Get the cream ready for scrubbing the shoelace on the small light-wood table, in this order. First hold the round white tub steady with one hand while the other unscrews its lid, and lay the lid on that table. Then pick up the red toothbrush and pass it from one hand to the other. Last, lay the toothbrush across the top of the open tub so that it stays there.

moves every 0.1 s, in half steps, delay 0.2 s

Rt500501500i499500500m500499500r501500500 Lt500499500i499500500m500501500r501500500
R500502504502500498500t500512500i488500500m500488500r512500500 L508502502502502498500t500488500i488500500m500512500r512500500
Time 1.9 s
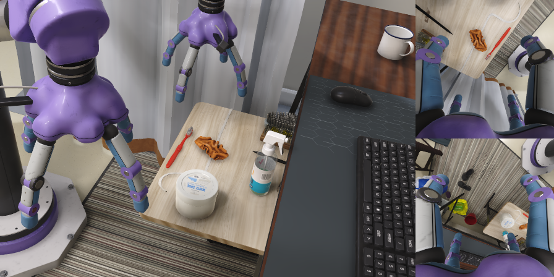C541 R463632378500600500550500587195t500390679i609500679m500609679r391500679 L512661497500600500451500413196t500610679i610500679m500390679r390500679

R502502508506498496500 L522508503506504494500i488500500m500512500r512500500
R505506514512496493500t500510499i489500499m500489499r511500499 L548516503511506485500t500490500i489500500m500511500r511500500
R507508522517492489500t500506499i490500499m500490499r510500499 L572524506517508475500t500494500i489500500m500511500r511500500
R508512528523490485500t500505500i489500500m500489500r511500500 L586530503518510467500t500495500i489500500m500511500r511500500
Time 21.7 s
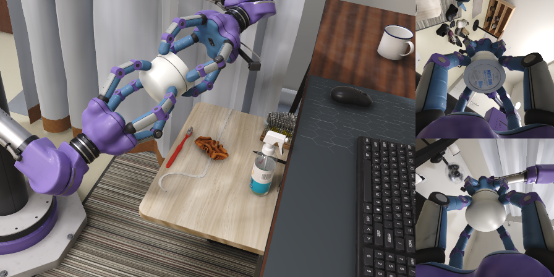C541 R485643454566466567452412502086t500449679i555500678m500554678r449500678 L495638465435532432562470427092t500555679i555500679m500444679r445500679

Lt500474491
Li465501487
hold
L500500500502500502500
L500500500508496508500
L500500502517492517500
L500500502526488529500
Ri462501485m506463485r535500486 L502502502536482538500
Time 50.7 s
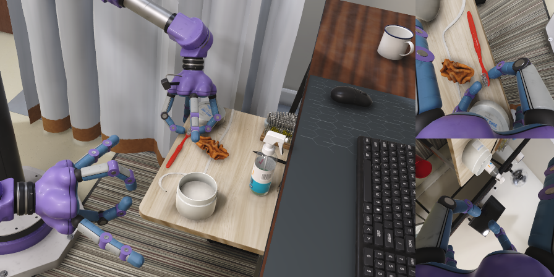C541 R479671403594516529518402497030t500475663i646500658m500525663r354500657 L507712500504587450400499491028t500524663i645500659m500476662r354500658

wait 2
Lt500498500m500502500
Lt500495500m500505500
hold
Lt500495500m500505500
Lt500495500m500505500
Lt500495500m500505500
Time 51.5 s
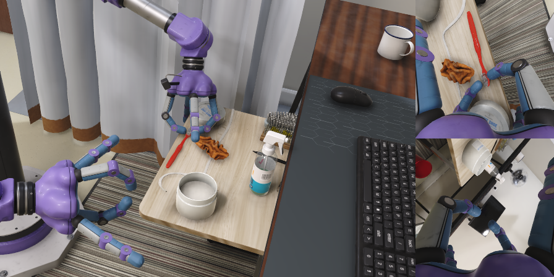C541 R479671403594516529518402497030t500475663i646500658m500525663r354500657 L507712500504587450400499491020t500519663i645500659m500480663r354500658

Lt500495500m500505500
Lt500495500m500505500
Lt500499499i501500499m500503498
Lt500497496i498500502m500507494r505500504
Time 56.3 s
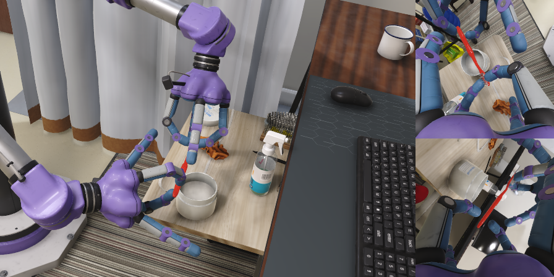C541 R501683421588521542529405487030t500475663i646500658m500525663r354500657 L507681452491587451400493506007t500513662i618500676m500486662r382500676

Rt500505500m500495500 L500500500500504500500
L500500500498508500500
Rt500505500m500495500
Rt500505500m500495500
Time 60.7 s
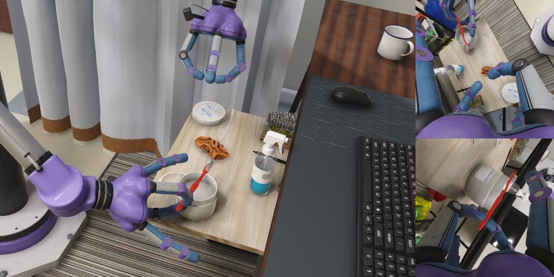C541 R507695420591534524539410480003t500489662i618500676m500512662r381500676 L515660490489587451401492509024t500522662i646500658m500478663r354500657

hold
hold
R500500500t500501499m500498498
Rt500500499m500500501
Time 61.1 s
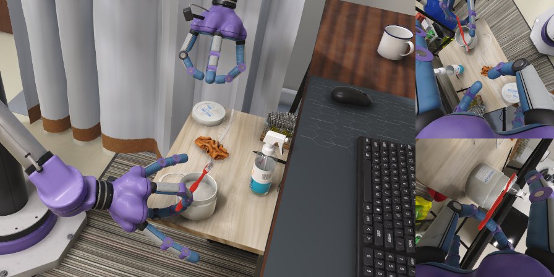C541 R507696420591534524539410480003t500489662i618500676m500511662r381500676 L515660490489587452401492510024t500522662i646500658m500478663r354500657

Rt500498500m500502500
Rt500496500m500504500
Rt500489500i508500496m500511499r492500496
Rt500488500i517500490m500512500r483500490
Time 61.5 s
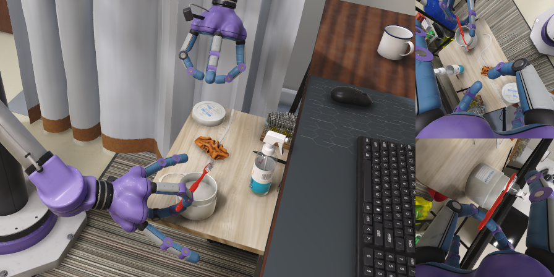C541 R507696420591534524539410480006t500487663i618500676m500513662r381500676 L515660490489587452401492510024t500522662i646500658m500478663r354500657

Ri519500488m500509501r480500487
Ri515500489r485500490
Ri512500491r489500491
Ri508500493r493500494
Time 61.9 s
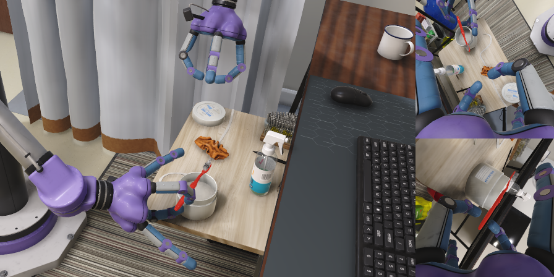C541 R507696420591534524539410480029t500475663i635500666m500524662r364500666 L515660490489587452401492510024t500522662i646500658m500478663r354500657

Ri505500496r495500496
hold
Ri504500496r499500499
Ri502500498
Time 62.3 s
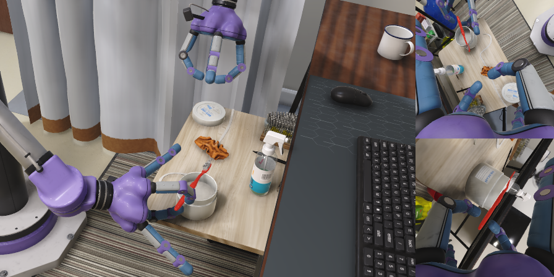C541 R507696420591534524539410480030t500475662i643500660m500525662r355500658 L515660490489587452401492510024t500522662i646500658m500478663r354500657

hold
Ri503500497
R498498500
R492498498
R482494495
R471490492
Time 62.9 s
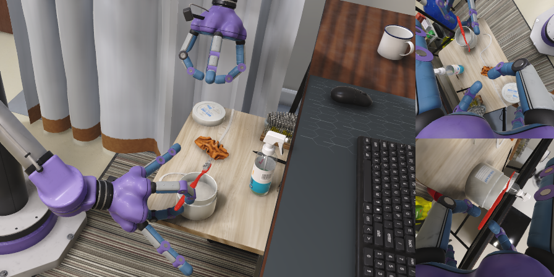C541 R507695420591534524539410480030t500475662i644500660m500525662r354500658 L515660490489587452401492510024t500522662i646500658m500478663r354500657

R457482486
R447472481
R440456469
R438440459
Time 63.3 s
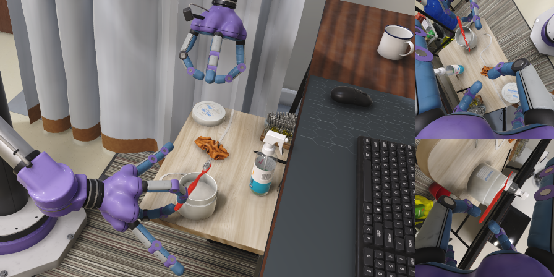C541 R501693418591535524540411480030t500475662i644500660m500525662r354500658 L515660490489587451401492510024t500522662i646500658m500478663r354500657

R435428449
R435426449
R450442459
R466462472
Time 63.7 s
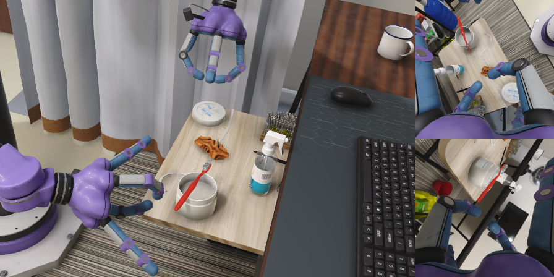C541 R488682410591535524540411480030t500475662i644500660m500525662r354500658 L515660490489587451401492510024t500522662i646500658m500478663r354500657

R485480487
hold
R500500500
hold
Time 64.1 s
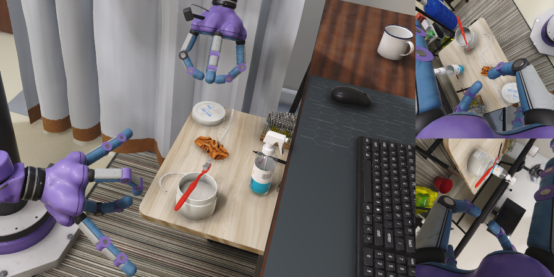C541 R480673403591535524540411480030t500475662i644500660m500525662r354500658 L515660490489587451401492510024t500522662i646500658m500478663r354500657

hold
hold
hold
hold
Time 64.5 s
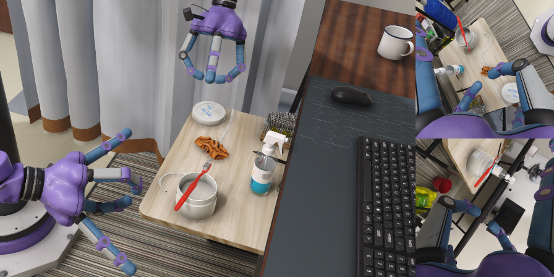C541 R480673403591534524539410480030t500475662i644500660m500525662r354500658 L515660490489587452401492510024t500522662i646500658m500478663r354500657

hold
hold
hold
hold
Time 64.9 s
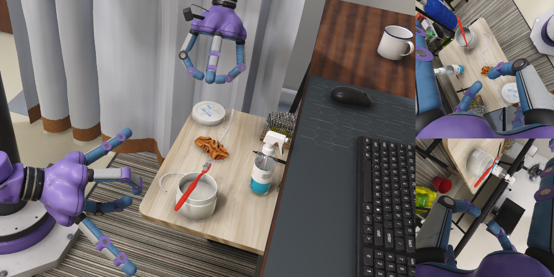C541 R480673403591534524539410480030t500475662i644500660m500525662r354500658 L515660490489587452401492510024t500522662i646500658m500478663r354500657

hold
hold
hold
hold
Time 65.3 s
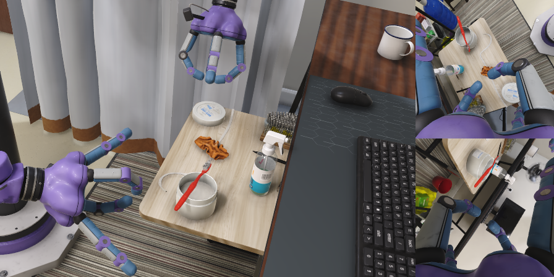C541 R480673403591534524539410480030t500475662i644500660m500525662r354500658 L515660490489587452401492510024t500522662i646500658m500478663r354500657

done
